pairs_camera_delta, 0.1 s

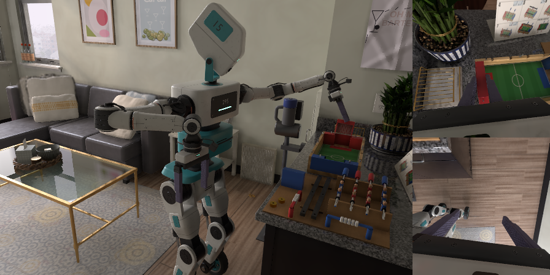R -52 199 1157, -2 94 34, -62 25 -74, 128. L 782 -101 1754, 36 93 -3, -45 15 -88, 27. Base. Camera 655, 2 -94 -34

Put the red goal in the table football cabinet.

R: position x=+0 y=+0 z=+0 | L: position x=-1 y=+6 z=+1 grip=-27
